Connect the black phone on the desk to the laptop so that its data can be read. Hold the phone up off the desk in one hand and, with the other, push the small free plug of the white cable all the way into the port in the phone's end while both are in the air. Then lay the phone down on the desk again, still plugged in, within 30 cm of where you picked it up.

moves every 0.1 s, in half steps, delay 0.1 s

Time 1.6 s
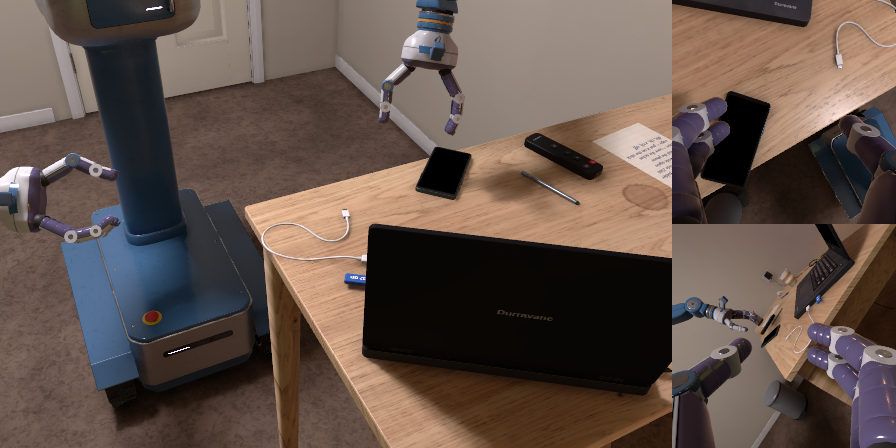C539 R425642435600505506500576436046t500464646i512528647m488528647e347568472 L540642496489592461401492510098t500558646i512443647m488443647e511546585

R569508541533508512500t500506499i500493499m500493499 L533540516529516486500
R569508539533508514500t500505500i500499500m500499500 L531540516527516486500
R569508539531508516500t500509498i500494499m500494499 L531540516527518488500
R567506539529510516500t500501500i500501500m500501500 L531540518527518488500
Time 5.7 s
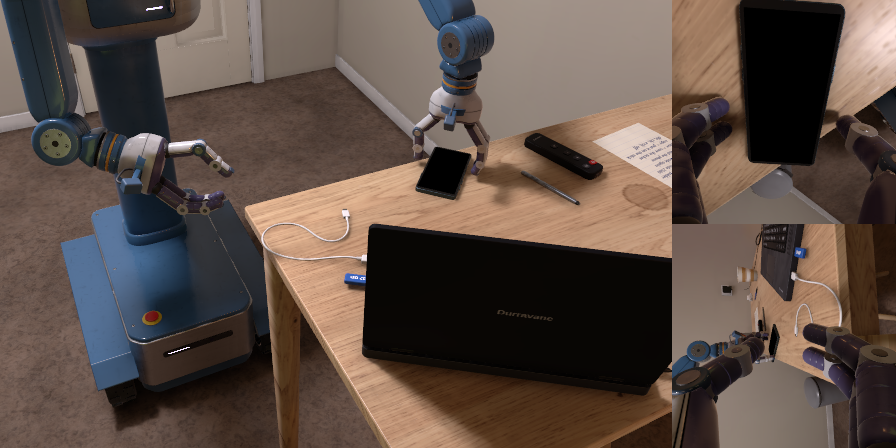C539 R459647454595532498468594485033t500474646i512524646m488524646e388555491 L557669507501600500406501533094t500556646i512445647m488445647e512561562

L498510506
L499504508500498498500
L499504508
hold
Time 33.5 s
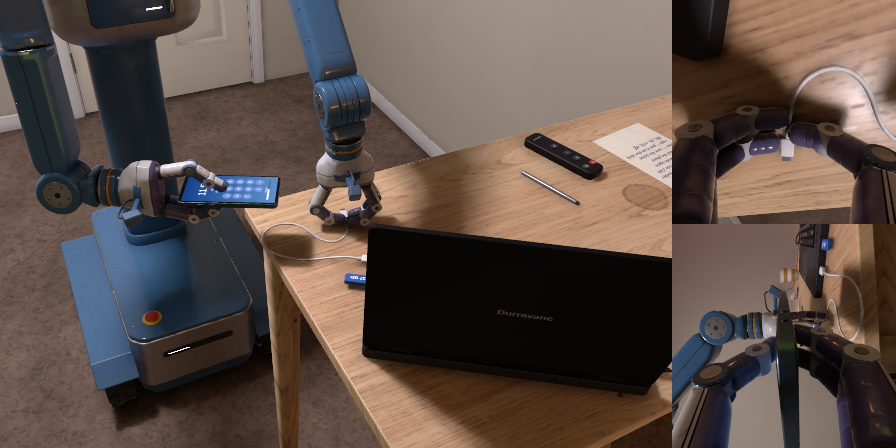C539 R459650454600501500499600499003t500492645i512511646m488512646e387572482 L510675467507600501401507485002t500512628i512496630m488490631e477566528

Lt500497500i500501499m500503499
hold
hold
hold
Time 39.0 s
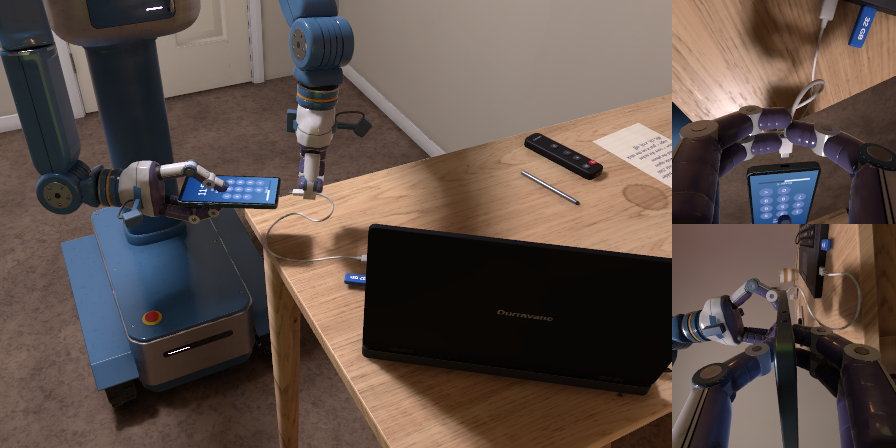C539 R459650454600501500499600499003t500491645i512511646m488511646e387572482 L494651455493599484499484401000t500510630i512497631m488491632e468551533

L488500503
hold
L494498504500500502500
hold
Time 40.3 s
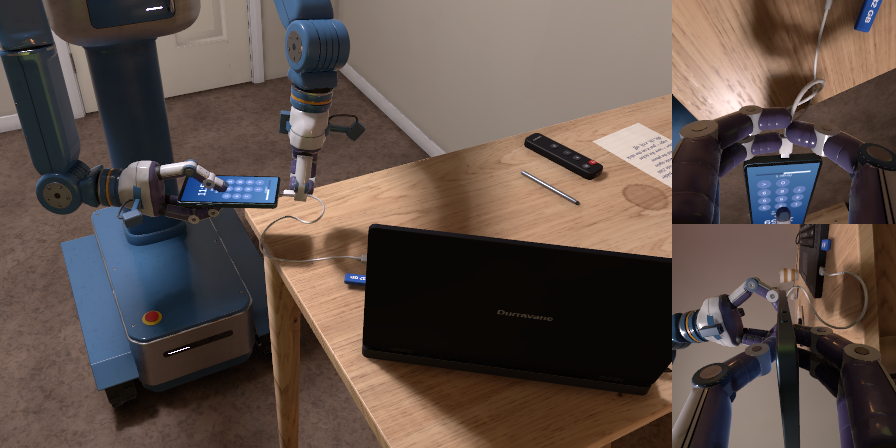C539 R459650454600501500499600499003t500492645i512511646m488511646e387572482 L491652454490598485500485401000t500510630i512497631m488491632e467552532

hold
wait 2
L498498506
L500498506
L500496506
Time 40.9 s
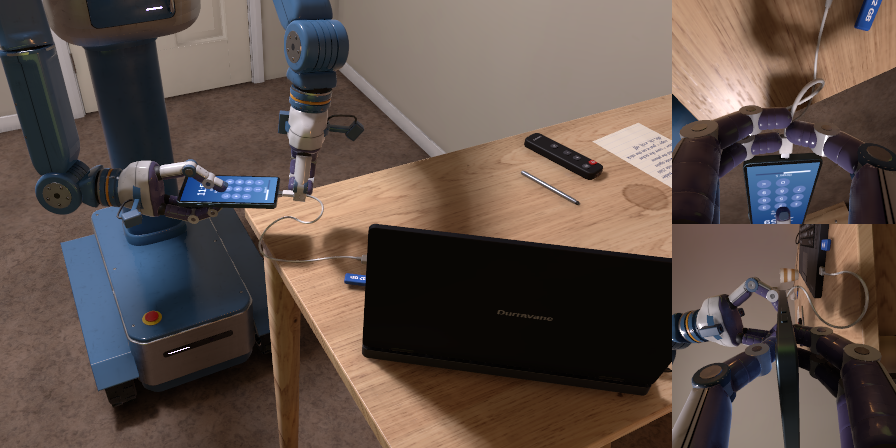C539 R459650454600501500499600499003t500491645i512511645m488511646e387572482 L491652454490598485500485401000t500510630i512497631m488491632e467552532

hold
L496496504
L494498504
L492498505
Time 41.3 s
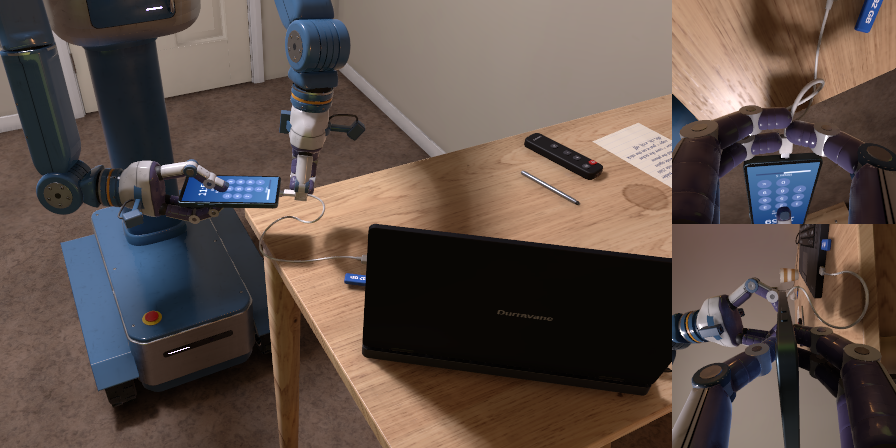C539 R459650454600501500499600499003t500491645i512511645m488511646e387572482 L491652455490598485500485401000t500510630i512497631m488491632e468551532

hold
hold
L494496504
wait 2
L498498504
Rt500520490i500481491 L500498506
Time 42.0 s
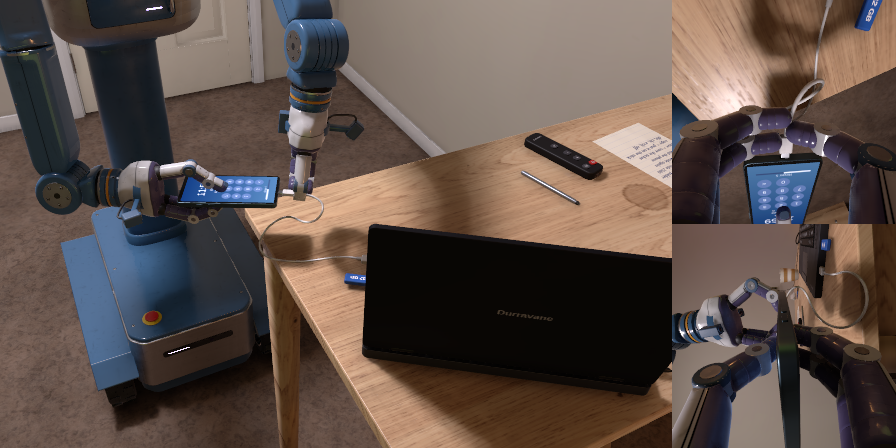C539 R459650454600501500499600499003t500492645i512511645m488511646e387572482 L491651455490598485500485401000t500510630i512497632m488491632e467551532

L502498506
hold
hold
hold
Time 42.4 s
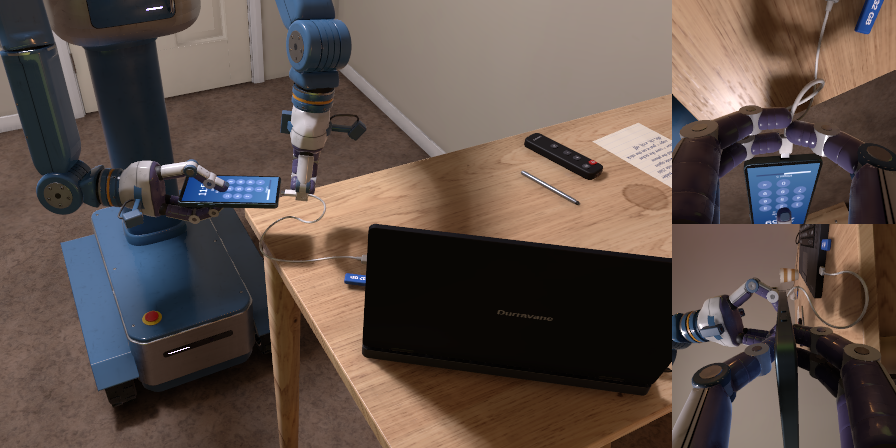C539 R459650454600501500499600499003t500491645i512511646m488511646e387572482 L491652455490598485500485401000t500510630i512497632m488491632e468552532

hold
hold
L498500504
L496502504500500502500
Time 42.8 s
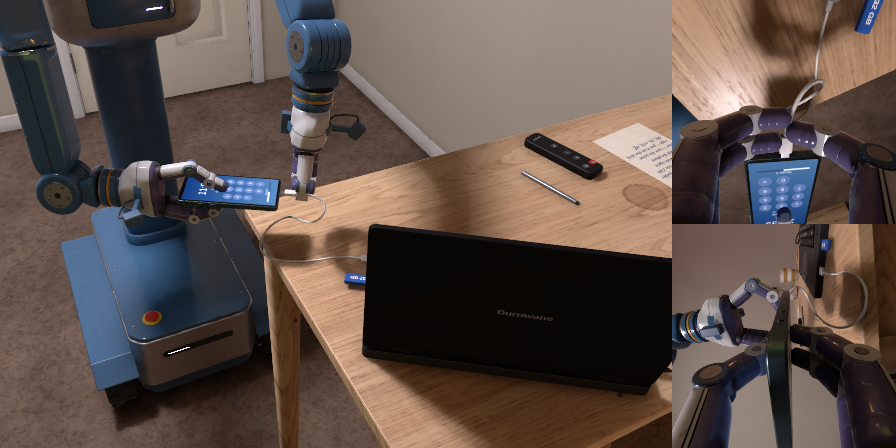C539 R459650454600501500499600499003t500491645i512511645m488511646e387572482 L491652455490598485500485401000t500510630i512497632m488491632e468552532

L496504504500500504500
L496504504
hold
hold
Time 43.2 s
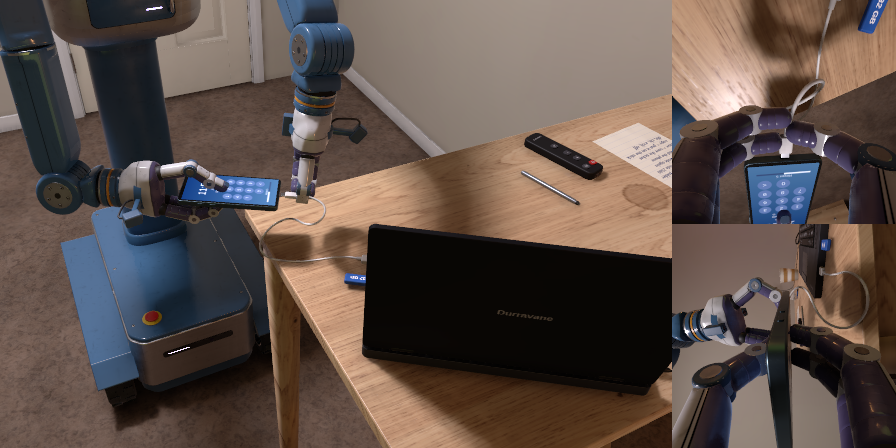C539 R459650454600501500499600499003t500491645i512511645m488511646e387572482 L491653455488598485500485401000t500510630i512497632m488491632e469553532

hold
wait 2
L494496504
L492496505
L492496505
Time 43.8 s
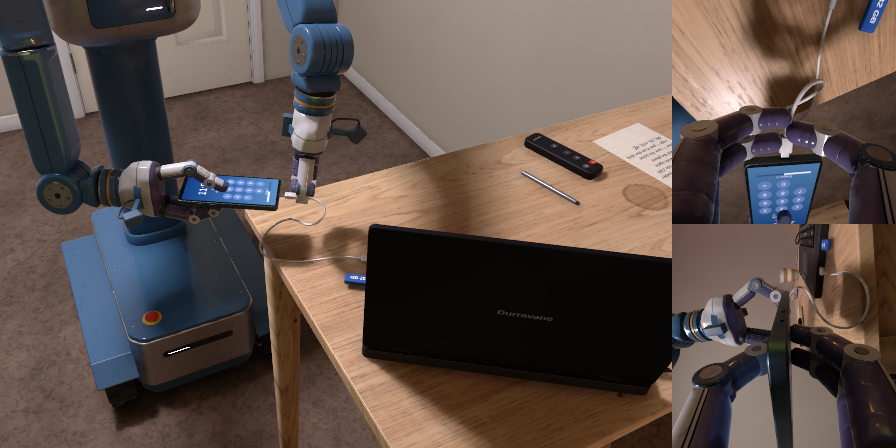C539 R459650454600501500499600499003t500491645i512511645m488511646e387572482 L491653455489598485500485401000t500510630i512497632m488491632e469553532

L492498505
hold
L494496504
hold
hold
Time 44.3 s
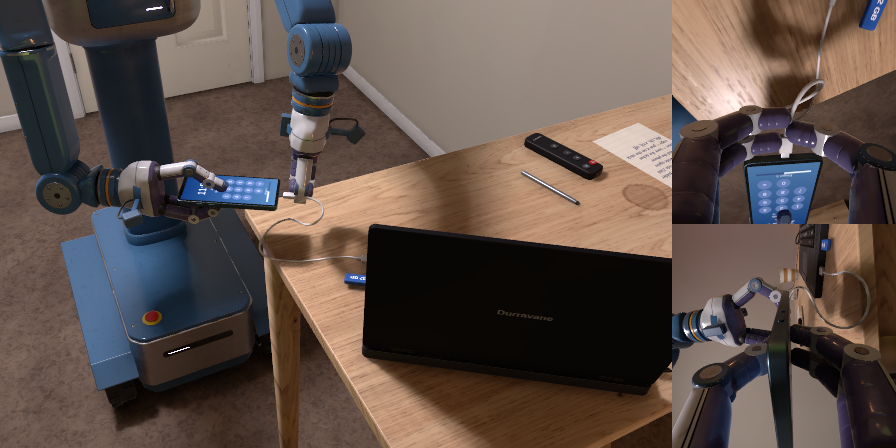C539 R459650454600501500499600499003t500491645i512511645m488511646e387572482 L491653455489598485500485401000t500510630i512497632m488491632e468552532

hold
L494498504
L492498505
L490498505
L488496505
L488496505502500502500
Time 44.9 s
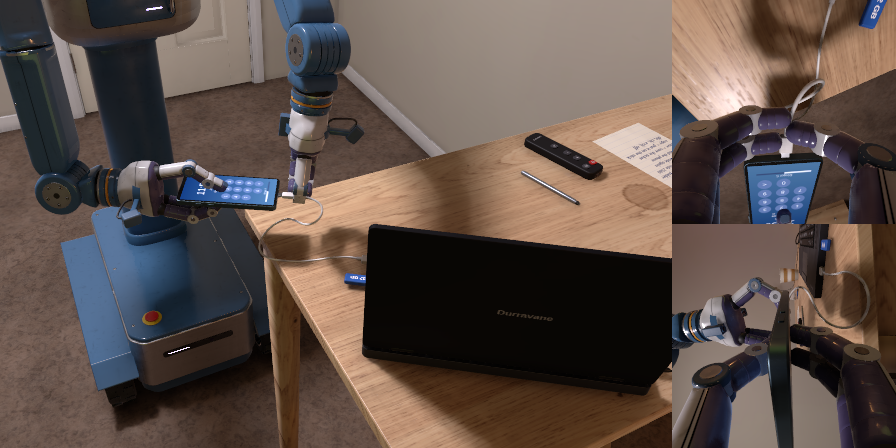C539 R459650454600501500499600499003t500491645i512511645m488511645e387572482 L490653455489598485500485401000t500510630i512497632m488491632e468552532

L488498505
hold
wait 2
L490496507
hold
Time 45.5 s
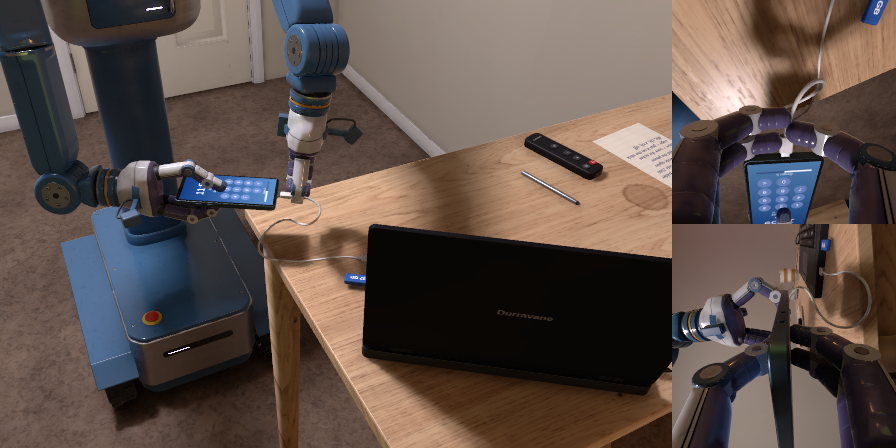C539 R458650454600501500499600499003t500491645i512511645m488511645e387572482 L489653455488598486500486401000t500510630i512497632m488491632e468553531

L486496505
Rt500521489i500482492 L484498505500502498500
L482498505
L482496505502500498500
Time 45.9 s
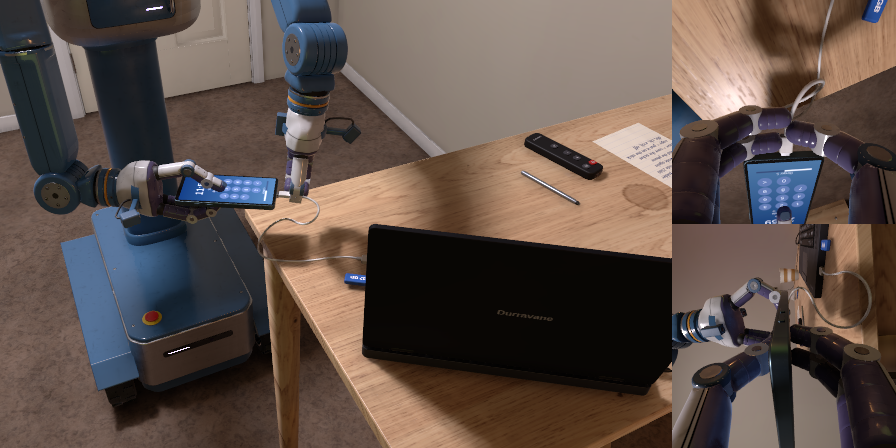C539 R458650454600501500499600499003t500491645i512511645m488511645e386572481 L489653455488598486500486401000t500510630i512497632m488491632e467552532

L484496505
L486498505
L488498505
hold
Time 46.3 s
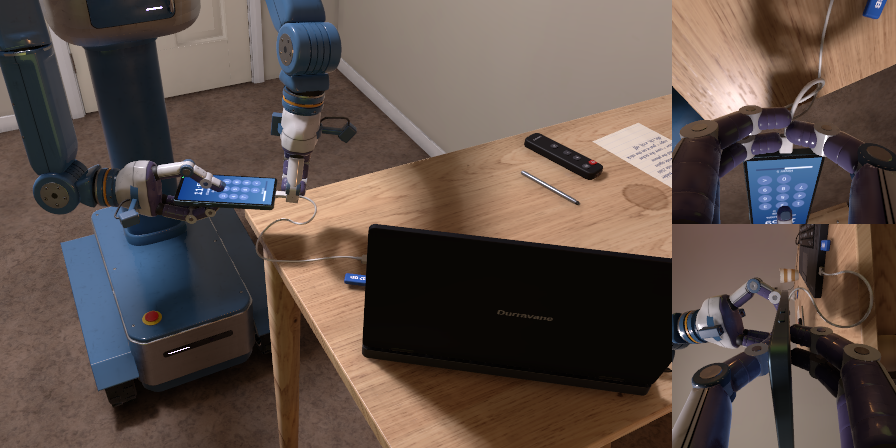C539 R458650454600501499499600499002t500491645i512511645m488511645e386572481 L488652455490599487500487401000t500510630i512497632m488491632e465552531

hold
L488498505
hold
L486498505
hold
Rt500524486i500483493m500483493 L484498507
hold
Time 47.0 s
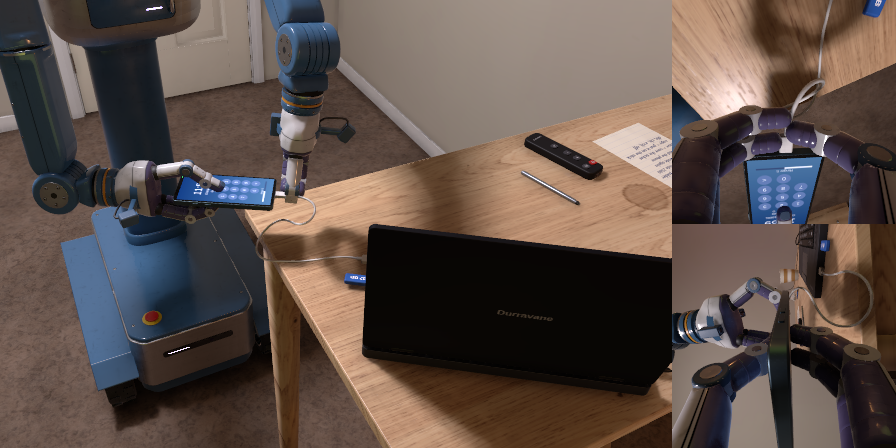C539 R458650454600501499499600499002t500491645i512511645m488511645e386572481 L487652455490599487500487401000t500510630i512497632m488491632e465552531

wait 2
L488498505
L492498505
L496498506
L502498506
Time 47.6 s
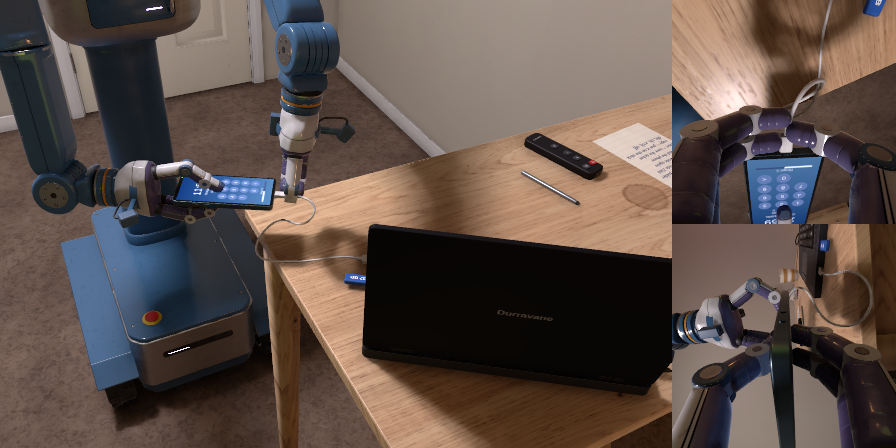C539 R458650454600501499499600499002t500492645i512511645m488511645e386572481 L487652455490599487500487401000t500510630i512497632m488491632e465552531

L506498506
L508498505
L506498506
L504498504
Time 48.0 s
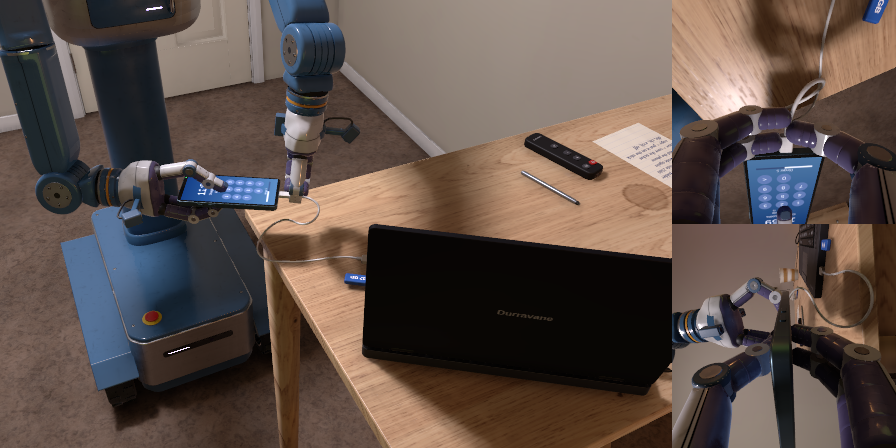C539 R459650454600501500499600499003t500492645i512512646m488512646e387572482 L489653455489599487500487401000t500510630i512497632m488491632e467552531

hold
hold
hold
Lt500490494i500511494m500512494
Lt500501507i500495508m500497508
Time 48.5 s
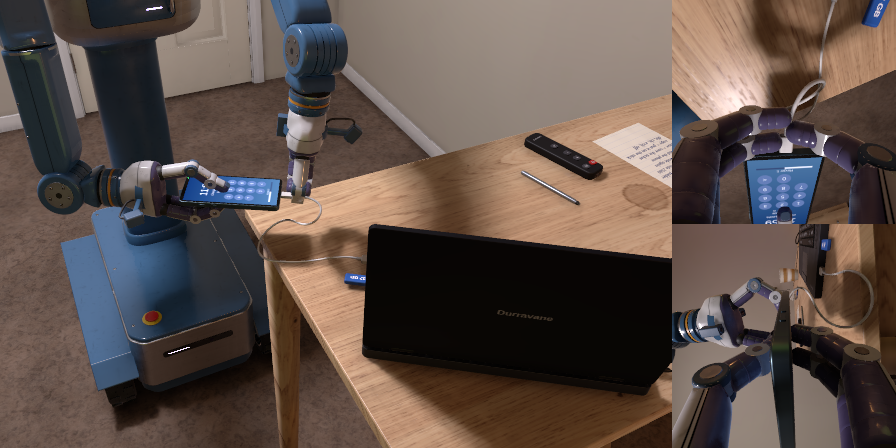C539 R460650454600501500499600499003t500492645i512512646m488512646e388572482 L490653455489599487500487401000t500510630i512497632m488491632e467553531

Lt500529519i500463519m500467519
Lt500553517i500441516m500448517
Lt500555508i500438506m500443506
Lt500540497i500464498m500462497
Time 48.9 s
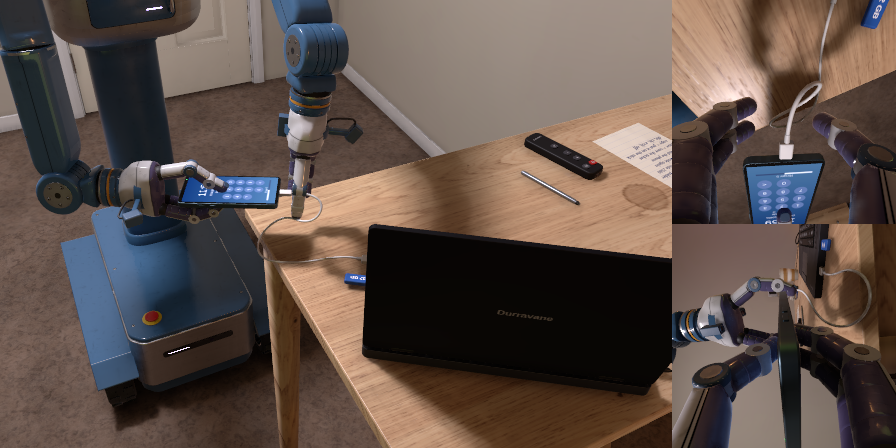C539 R459650454600501500499600499003t500492645i512512646m488512646e387572482 L490653455489599487500487401073t500546650i512456652m488456651e467553531

Li500480496m500479496
Lt500508498i500491498
Li500494498
Lt500501500
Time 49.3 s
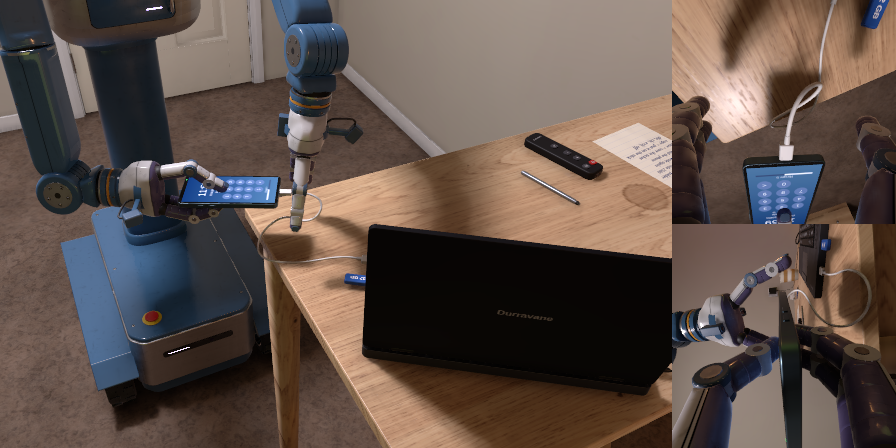C539 R459650454600501500499600499003t500492645i512512646m488512646e387572482 L490653455489599487500487401126t500574646i512427647m488426647e467553531

Rt500522487i500481491m500481491 Lt500502499
R500498504 Lt500489500i500511500m500512500
R504496504502500498500 L494496504t500488500i500512500
R508496503 L490494505502500498500t500488500i500511500m500510499
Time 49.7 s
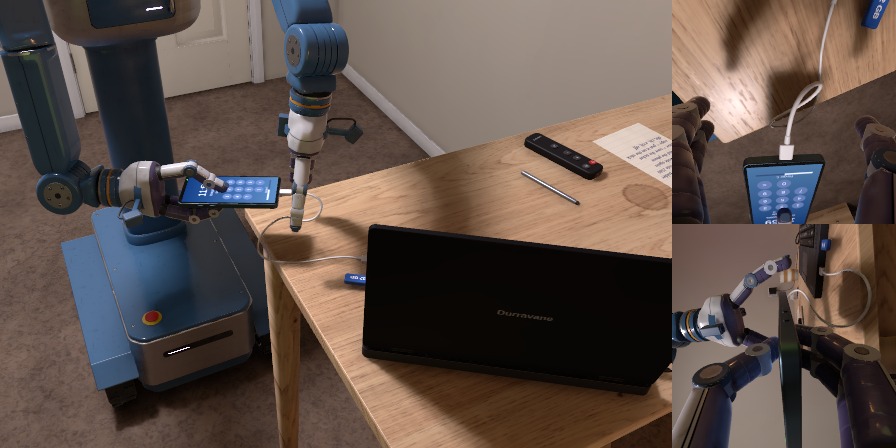C539 R459650454600501500499600499003t500492645i512512646m488512646e387572482 L490653455489599487500487401120t500569646i512432647m488432648e467553531

R512496505 L488492505504500498500t500492499i500510499m500509499
R516498505500498498500 L484490505506500496500t500494499i500504499m500503499
R523496506 L482490505506500496500t500495500i500504500m500504500
R527496506502500496500 L480488505506500494500t500503500i500502500m500502500
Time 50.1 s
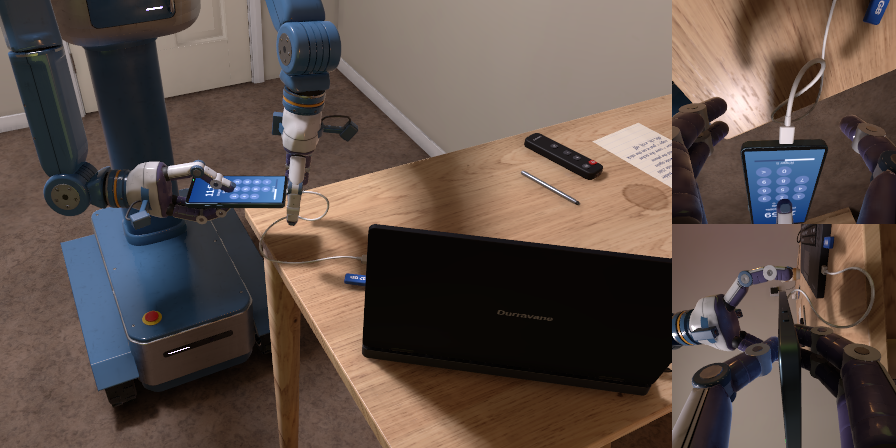C539 R463650454600500500500600500003t500492645i512512646m488512646e389573483 L488652455492599491500490400099t500558645i512443647m488442647e466553531

R528496506 L478486506508500493500t500494502i500510501m500511501
R528498506 L478486506508500493500t500500501i500502500m500502500
R528496506500500496500 L480488503508500493500t500487501i500509501m500509501
R527496506 L480488505506500496500t500500499i500496500m500497500
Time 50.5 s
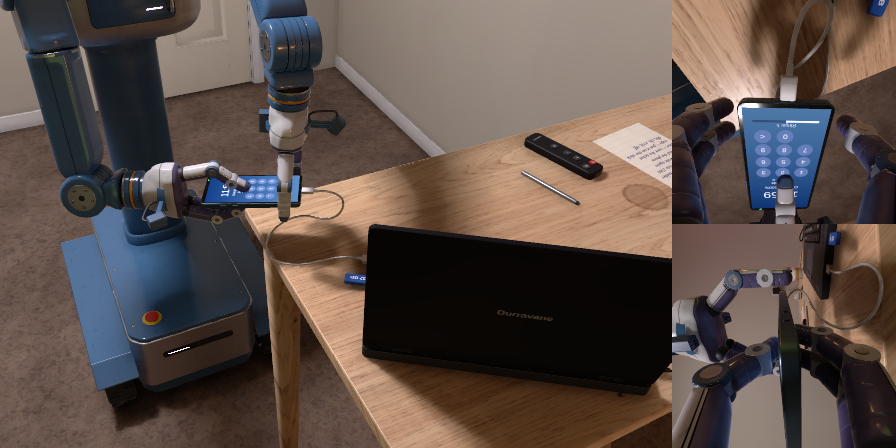C539 R469650454600498500502600501003t500492645i512512646m488512646e393575485 L485650455497600495500495400091t500556647i512448647m488448647e461552530

R520496505 L482490505506500496500
R514496505502500498500 L486492505i500495499m500495499
R508496505 L488494505502500498500
R504496506
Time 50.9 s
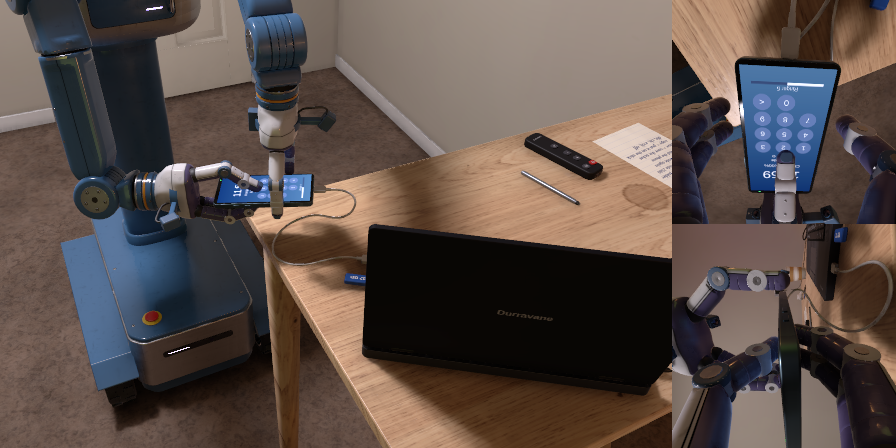C539 R473650454600496500504600501003t500492645i512512646m488512646e396577486 L483648455499600499500499400093t500555646i512446647m488446647e458553529

hold
hold
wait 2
L492498505504500498500t500498500
L488498505506500496500t500493500i500504500m500504500
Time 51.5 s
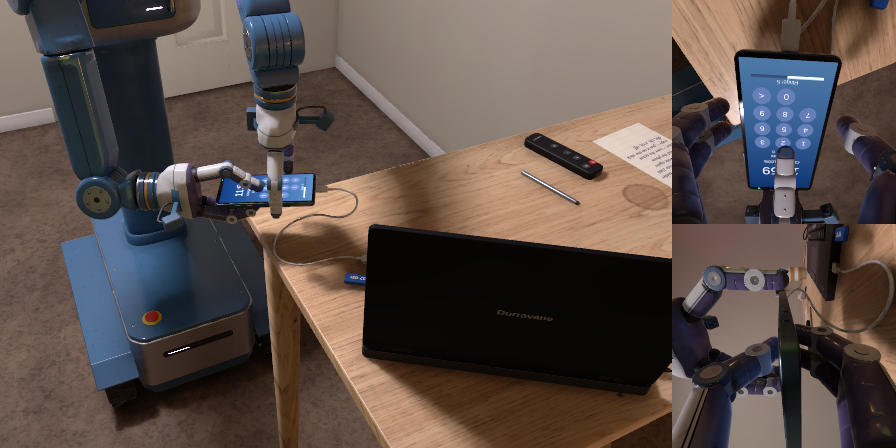C539 R473650454600496500504600501003t500492645i512512646m488512646e396577487 L482648455500600499500499400094t500555646i512445647m488445647e457553529

Lt500494500i500505500m500505500
Lt500490500i500512500m500512500
L496496506500502500500i500512500m500512500
Lt500494500i500512500m500512500
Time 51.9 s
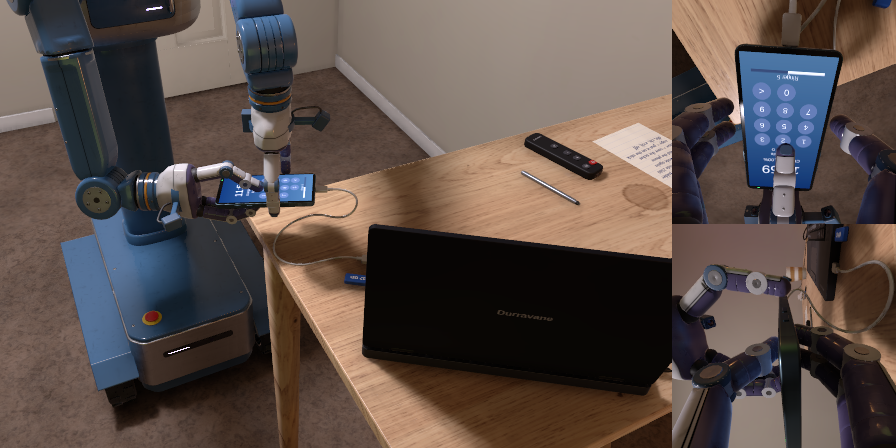C539 R473650454600496500504600501003t500492645i512512646m488512646e396577487 L481648455502600502501502400081t500549646i512451647m488450647e456554528

Lt500507500i500501500m500505500
Lt500496500i500506500m500506500
Lt500484499i500513499m500512499
Lt500474496i500521497m500520497
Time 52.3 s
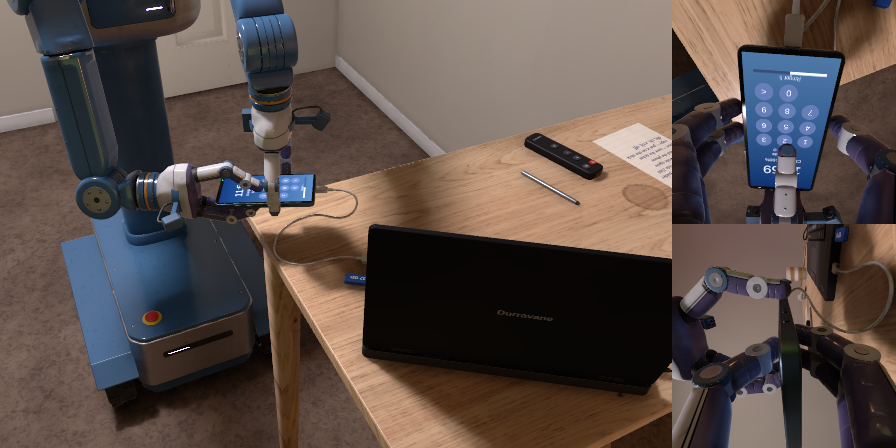C539 R473650454600496500504600501003t500492645i512512646m488512646e396577487 L482648455502600502500502400075t500549646i512457647m488457647e456554528

Lm500520497
Lt500473495i500525496m500525496
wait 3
Rt500517492i500485494m500485494
Rt500506497i500495498m500495498
Rt500499500i500501500m500501500
Rt500497500i500503500m500503500
Rt500495500i500505500m500505500
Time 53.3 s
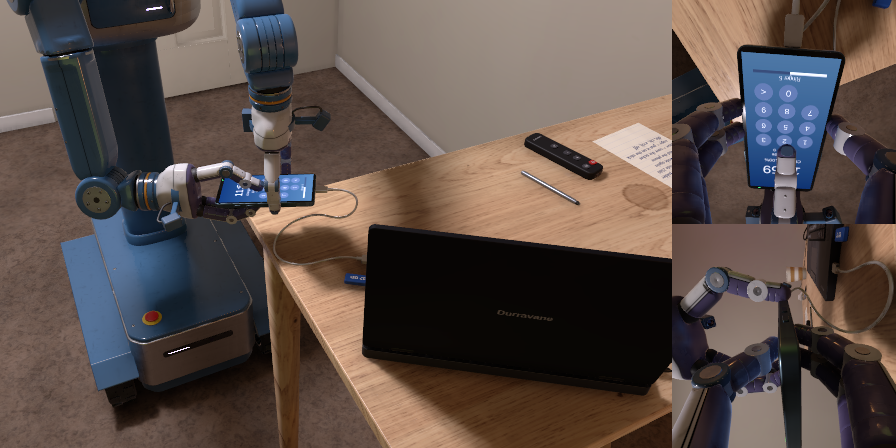C539 R473650454600496500504600501005t500491645i512513646m488513646e396577487 L482648455502600502500502400070t500545646i512459647m488459647e456554528

Rt500486500i500511500m500511500
Rt500488500
Ri500505500m500504500
hold
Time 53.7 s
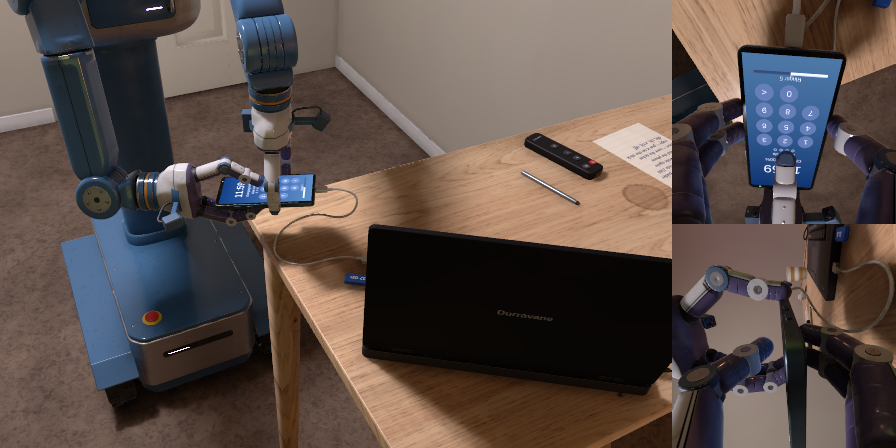C539 R473650454600496500504600501025t500480645i512522646m488522646e396577487 L482648455502600502500502400070t500546646i512459647m488459647e456554528

Ri500499500
Rt500493500i500506500m500506500
R494498504t500489500i500510500m500511500 L498496506
R490498505 L502496506
R480496503 L508496505
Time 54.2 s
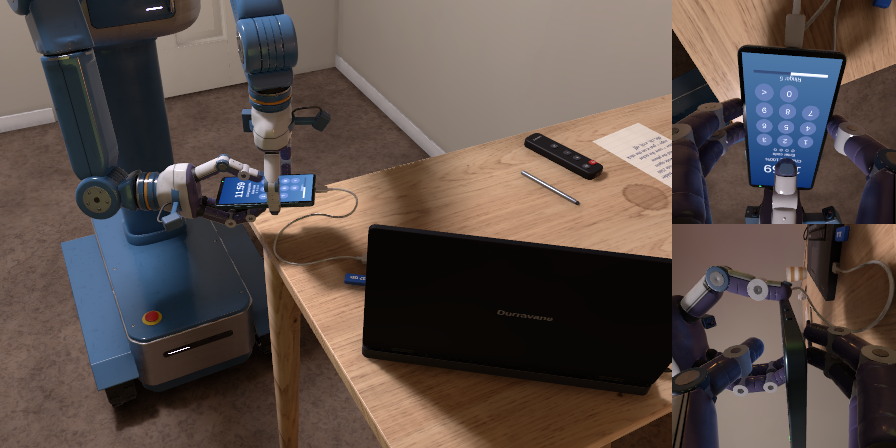C539 R473650454600496500504600501038t500472645i512527646m488527647e396577487 L482648455502600502500502400070t500546646i512459647m488459647e456554528

R472496504 L516496505
R460496505 L523494506
R452494505 L527494508498504500500
R446490504 L527496510496510498500
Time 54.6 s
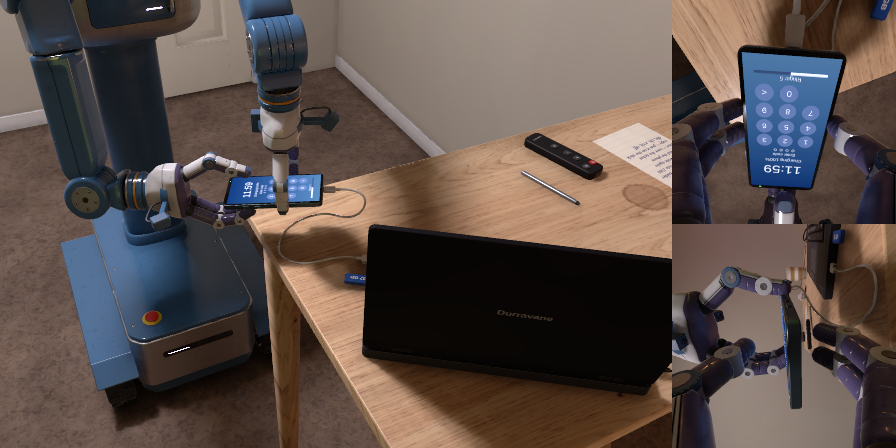C539 R468650454600496500504600501050t500466645i512533646m488533646e393576485 L485648455502600502500502400070t500546646i512459647m488459647e459555528

R442484504 L525498512496518496500
R438480502 L521498515494524496500
R438478502 L519500517492530497500
R446478504 L517502519492534495500
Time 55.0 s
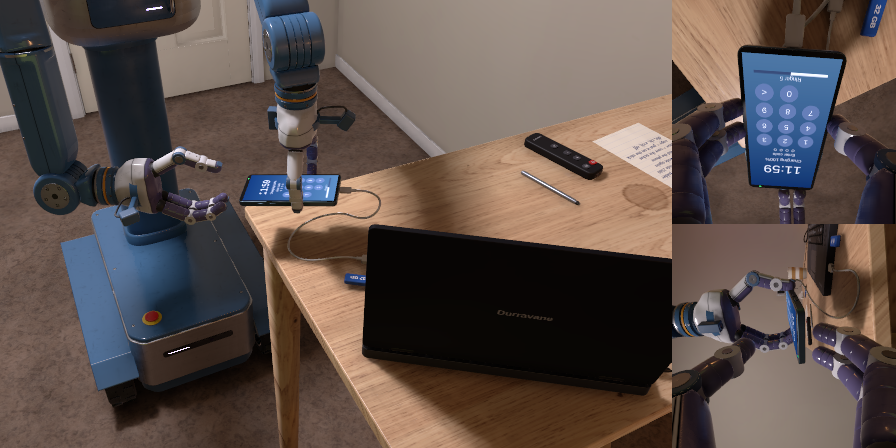C539 R456647454600496500504600501050t500466645i512533646m488533646e385572481 L492648457504600499489500401070t500546646i512459647m488459647e462553530

R454480505 L520502521492536495500
R468484504 L518504521494536494500
R480490503 L517502519493536492500
R490494503 L517504519495536492500
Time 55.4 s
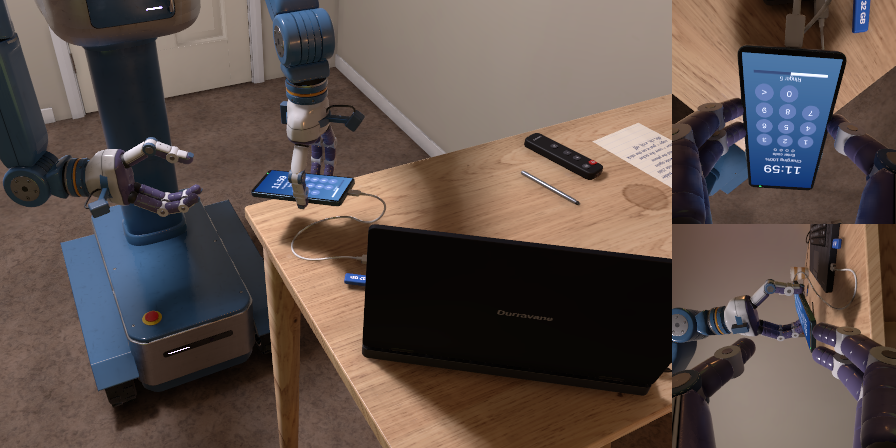C539 R448644454600496500504600502050t500466645i512533646m488533646e376567478 L495649459506600493468496405070t500546646i512460647m488459647e464549533

L518502521495536492500
L518504521495538492500
L518504521497538490500
L518504521499538490500
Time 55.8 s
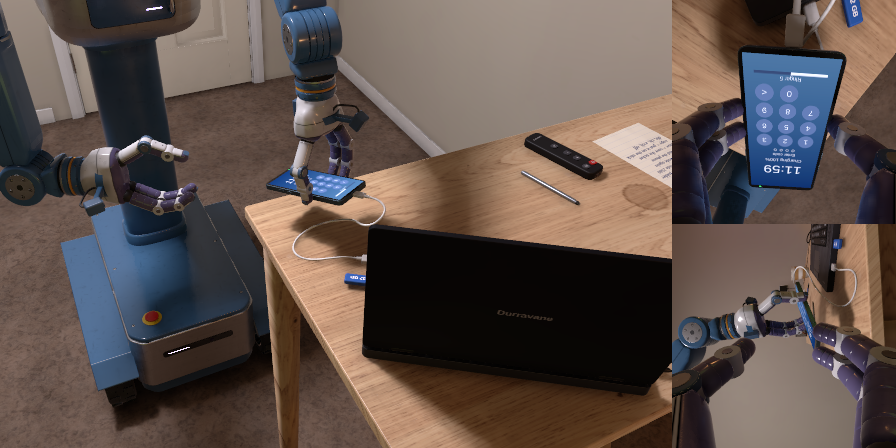C539 R446643454600496500504600501050t500466645i512533646m488533646e375567477 L500651463509599487442495419070t500546646i512460647m488459647e465546536

L517502519499536492500
L519502519501538492500
L520502521503538492500
L520504521503538492500
